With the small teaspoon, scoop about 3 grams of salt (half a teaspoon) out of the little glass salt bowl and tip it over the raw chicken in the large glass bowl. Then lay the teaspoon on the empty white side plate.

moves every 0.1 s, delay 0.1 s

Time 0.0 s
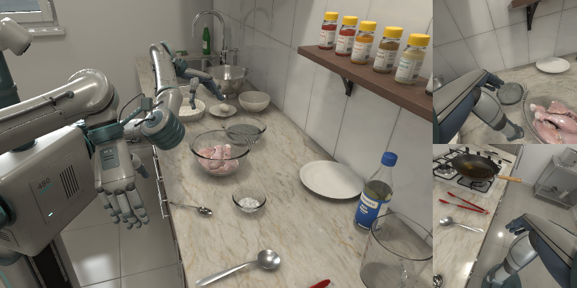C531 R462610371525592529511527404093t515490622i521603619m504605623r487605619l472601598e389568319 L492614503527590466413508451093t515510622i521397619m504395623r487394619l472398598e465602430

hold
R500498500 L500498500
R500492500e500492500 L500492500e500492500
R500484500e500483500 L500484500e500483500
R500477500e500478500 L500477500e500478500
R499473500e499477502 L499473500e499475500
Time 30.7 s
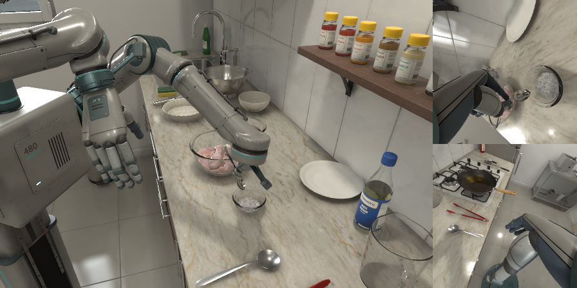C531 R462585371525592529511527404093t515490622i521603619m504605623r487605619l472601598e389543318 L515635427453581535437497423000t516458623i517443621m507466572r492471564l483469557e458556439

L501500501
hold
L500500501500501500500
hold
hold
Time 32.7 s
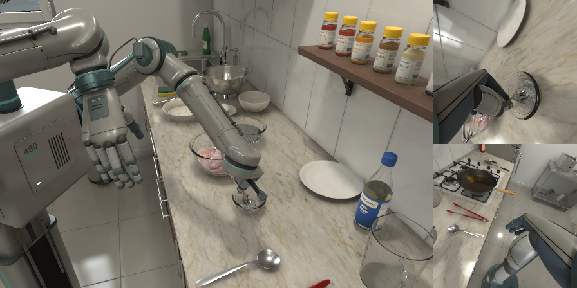C531 R462585371525592529511527404093t515490622i521603619m504605623r487605619l472601598e389543318 L518650425469592524433497426000t516458623i517443621m507466571r492471564l483469557e462559445

L500504501488500487500
L500502500487499487500
L500499500487499487500
L500499501488500487500
L498500502489500488500
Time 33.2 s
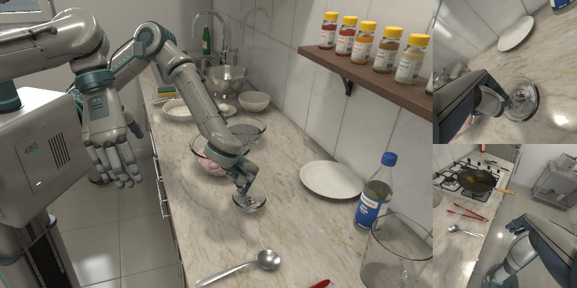C531 R462585371525592529511527404093t515490622i521603619m504605623r487605619l472601598e389543318 L519651424493600501433496426000t516458623i517443621m507466571r492471564l483469557e459554459

L496499504491500490500
L496498505491500491500
L496497505490499490500
L496497504489499488500
L494497501490495489500
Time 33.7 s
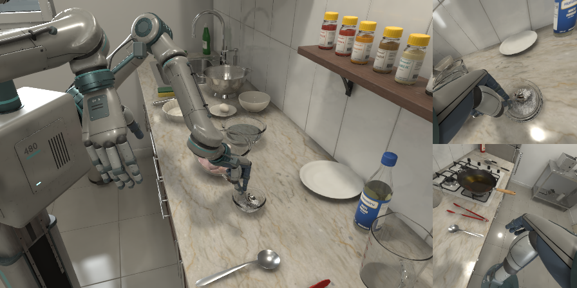C531 R462585371525592529511527404093t515490622i521603619m504605623r487605619l472601598e389543318 L518650426513598482432496427000t516458623i517443621m507466571r492471564l483469557e456551472

L491496499492490490500
L491495498493488491500
L492496498494487491500
L492496498495487492500
L491495497496486492500
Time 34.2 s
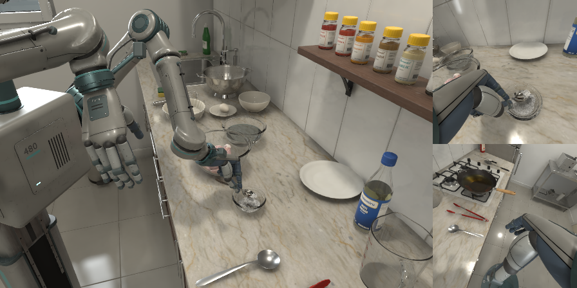C531 R462585371525592529511527404093t515490622i521603619m504605623r487605619l472601598e389543318 L514647425535590473446496416000t516458623i517443621m507466571r492471564l483469557e453549475

L491494496496485493500
L491494495497485493500
L491494495498485494500
L492494496498486494500
L495496498498492496500
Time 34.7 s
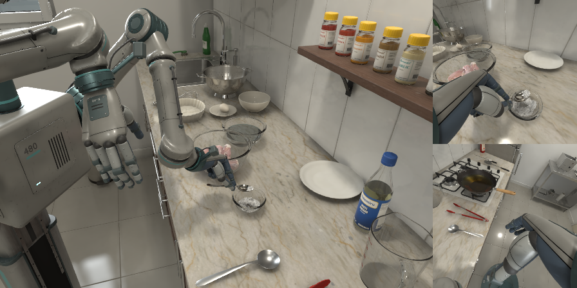C531 R462585371525592529511527404093t515490622i521603619m504605623r487605619l472601598e389543319 L510644423553582480471495404000t516458623i517443621m507466571r492471564l483469557e453547467

L499499499499497499500
L500500500
hold
hold
hold
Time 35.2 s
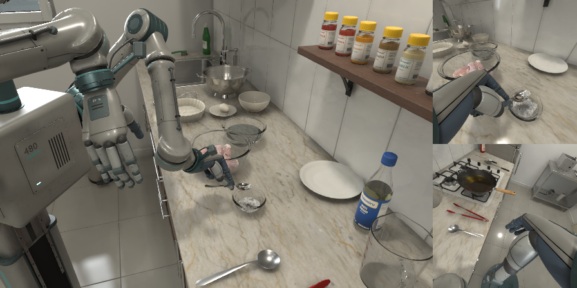C531 R462585371525592529511527404093t515490622i521603619m504605623r487605619l472601598e389543319 L509643423556581482476495403000t516458623i517443621m507466571r492471564l483469557e453547464

hold
hold
hold
hold
hold
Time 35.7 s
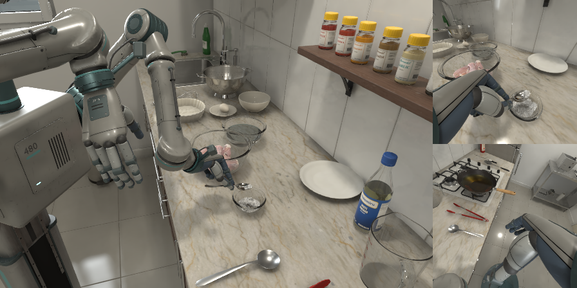C531 R462585371525592529511527404093t515490622i521603619m504605623r487605619l472601598e389543318 L509643423556581482476495403000t516458623i517443621m507466571r492471564l483469557e453547464

hold
hold
hold
hold
hold
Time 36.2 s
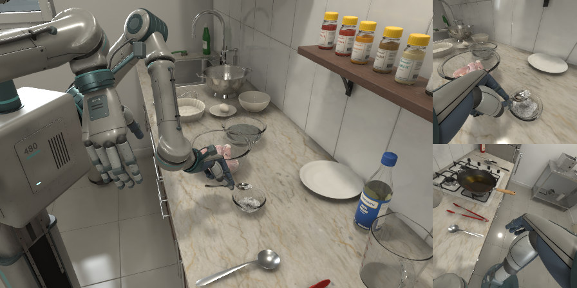C531 R462585371525592529511527404093t515490622i521603619m504605623r487605619l472601598e389543318 L509643423556581482476495403000t516458623i517443621m507466571r492471564l483469557e453547464

hold
hold
hold
hold
L498496506500499502500
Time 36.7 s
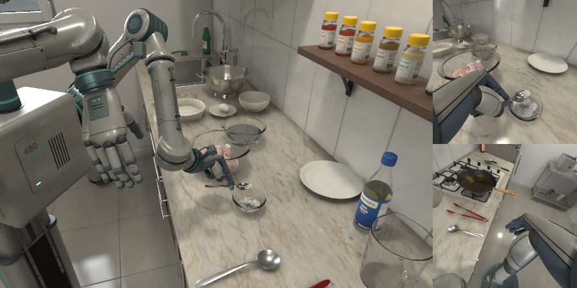C531 R462585371525592529511527404093t515490622i521603619m504605623r487605619l472601598e389543318 L509643423556581482476495403000t516458623i517443621m507466571r492471564l483469557e453547464

L495491512501496504500
L491485519501494505500
L487481525501492507500
L484477532502490509500
L483475536502488511500
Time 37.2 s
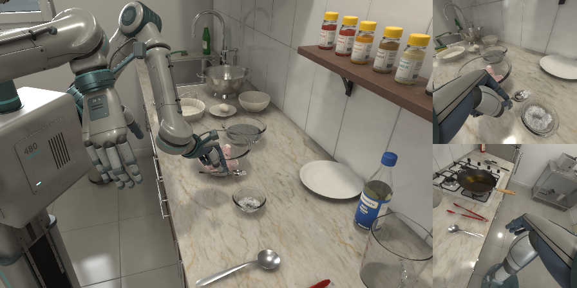C531 R462585371525592529511527404093t515490622i521603619m504605623r487605619l472601598e389543318 L505636433549586488487494401000t516458623i517443621m507466571r492471564l483469557e448543472

L482476539502487512500
L482478540502487512500
L483482538503489513500
L486486535504491515500
L491490531505494517500
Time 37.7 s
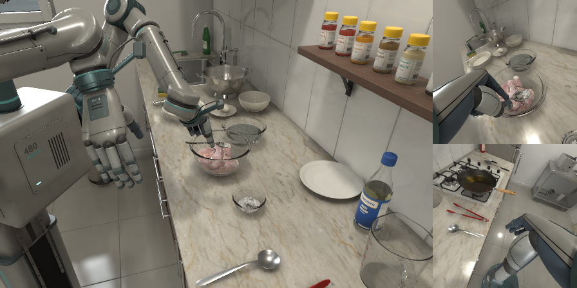C531 R462585371525592529511527404093t515490622i521603619m504605623r487605619l472601598e389543318 L494625454529596501509498400000t516458623i517443621m507466571r492471564l483469557e435539485

L495493525505498517500
L498496520504501517500
L500498517504502517500
L502499514504502517500
L504499511503503517500
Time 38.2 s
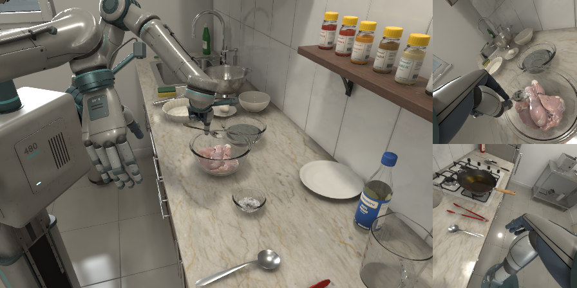C531 R462585371525592529511527404093t515490622i521603619m504605623r487605619l472601598e389543318 L491622466497600509509509401000t516458623i517443621m507466571r492471564l483469557e433537483

L505500508503504517500
L506500506503504517500
L507500504502504517500
L508501502501504517500
L508501501501504517500
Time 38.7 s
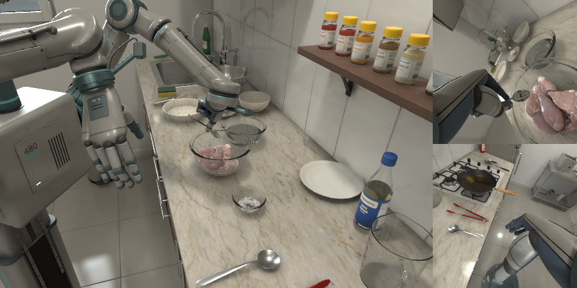C531 R462585371525592529511527404093t515490622i521603619m504605623r487605619l472601598e389543319 L493622470466593515498515401000t516458623i517443621m507466571r492471564l483469557e440538473

L509501501501505517500
L509501500501505517500
L509501499501504517500
L509501499501504517500
L509501499501505516500
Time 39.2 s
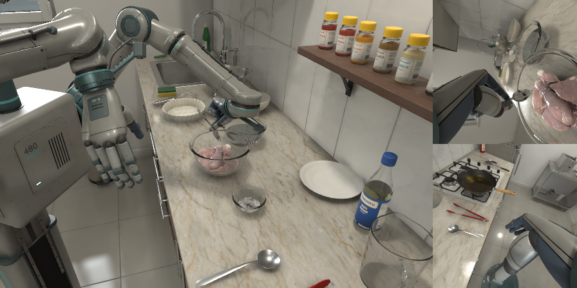C531 R462585371525592529511527404093t515490622i521603619m504605623r487605619l472601598e389543319 L497622470439577520485514402000t516458623i517443621m507466571r492471564l483469557e450543460

L507501499500504514500
L505501499500503511500
L503501500500502506500
hold
hold
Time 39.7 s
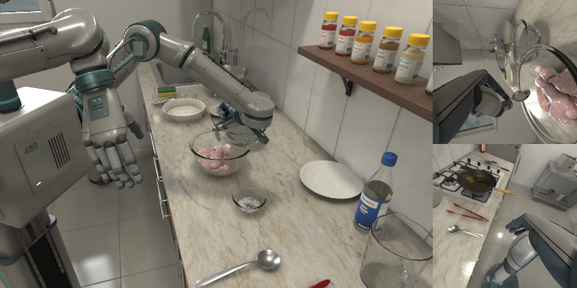C531 R462585371525592529511527404093t515490622i521603619m504605623r487605619l472601598e389543319 L500622470426563524477511403000t516458623i517443621m507466571r492471564l483469557e456550450

Lt500489496i501508498
hold
L501499498
L504495489499502500500
L509490477498504499500
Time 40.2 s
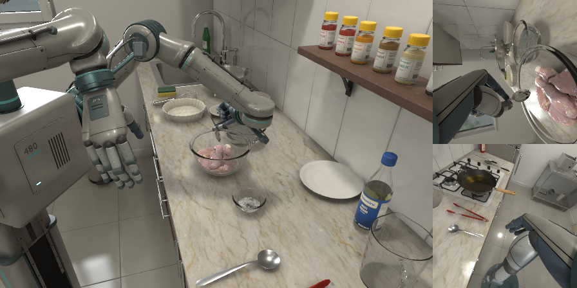C531 R462585371525592529511527404093t515490622i521603619m504605623r487605619l472601598e389543318 L500621469426563524477511403000t516459623i517443621m507466571r492471564l483469557e456550450

L513487466497507497500
L515487460496510496500
L515494463494513496500
L513503470493515496500
L510511478493515495500
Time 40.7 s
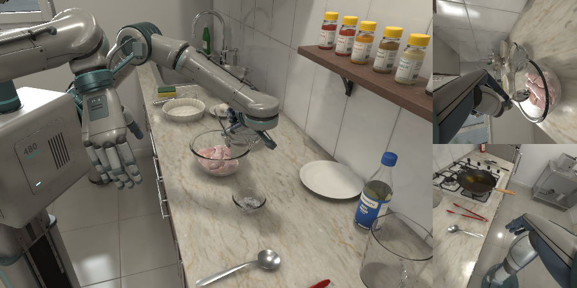C531 R462585371525592529511527404093t515490622i521603619m504605623r487605619l472601598e389543319 L508617451436570532460505408000t516459623i517443621m507466571r492471564l483469557e454550443

L509517481493515495500
L509522479493515495500
L510525475493515495500
L511524474495511497500
L510521475497506498500
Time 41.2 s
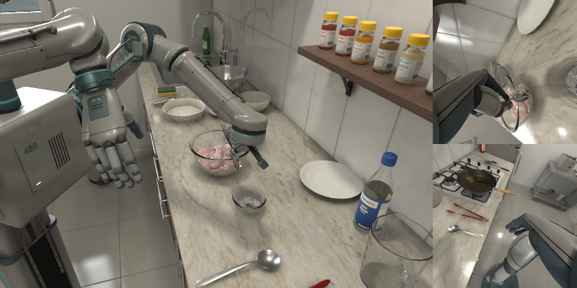C531 R462585371525592529511527404093t515490622i521603619m504605623r487605619l472601598e389543319 L513628439452579539436499423000t516459623i517443621m507466571r492471564l483469557e455550446

L508516480
L506510487
L503505492
L501503496
hold
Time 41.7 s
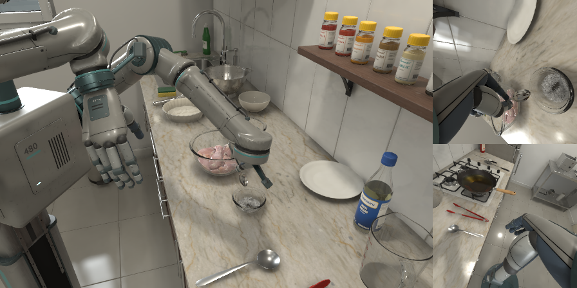C531 R462585371525592529511527404093t515490622i521603619m504605623r487605619l472601598e389543319 L517634431454580539434498425000t516459623i517443621m507466571r492471564l483469557e459557441

hold
Lt502489496
hold
L501501500
L503509498502499503500
L504518496504498506500
